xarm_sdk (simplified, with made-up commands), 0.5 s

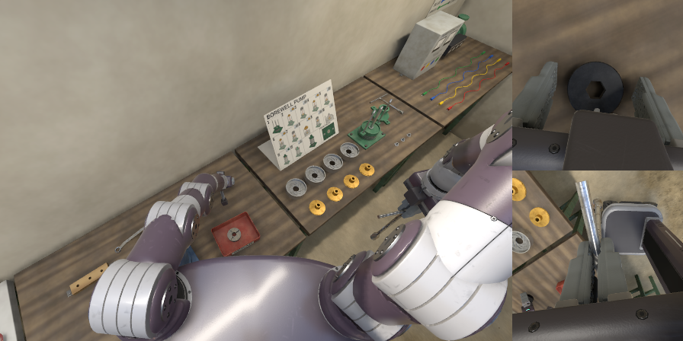R 269 -395 447, 0 0 -100, -98 -21 0, 9. L 616 147 23, 53 2 -85, 3 -100 0, 80. Base. Camera 13 -2 1038, 55 -1 -84, -1 -100 0
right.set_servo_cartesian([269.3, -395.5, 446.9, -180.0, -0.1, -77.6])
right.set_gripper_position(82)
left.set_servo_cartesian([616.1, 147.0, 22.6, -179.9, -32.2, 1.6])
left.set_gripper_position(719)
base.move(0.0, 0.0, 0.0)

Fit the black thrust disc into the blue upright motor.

right.set_servo_cartesian([269.0, -395.6, 447.3, -180.1, 0.0, -77.6])
right.set_gripper_position(0)
left.set_servo_cartesian([616.0, 147.2, 22.3, -179.8, -32.4, 1.6])
left.set_gripper_position(358)
base.move(-0.1, 0.1, 0.0)
